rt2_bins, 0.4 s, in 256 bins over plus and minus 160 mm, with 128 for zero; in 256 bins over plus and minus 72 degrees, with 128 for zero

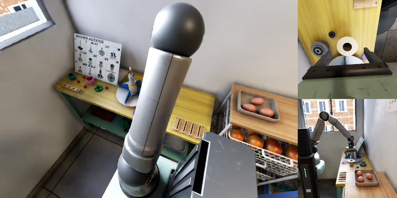R 122 -424 122, 0 0 -100, 0 100 0, 105. Camera -37 80 712, 25 -58 -77, -92 -40 0

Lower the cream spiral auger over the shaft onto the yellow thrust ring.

0 127 128 118 128 128 128 12
